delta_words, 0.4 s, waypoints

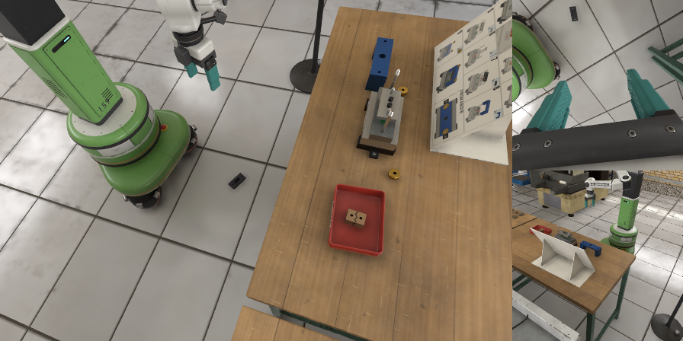R -188 569 603, 1 100 0, 77 -1 -64, 74. Base. Camera 1561, -7 87 48, 100 8 0

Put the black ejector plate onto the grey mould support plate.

R down 100 B500500500
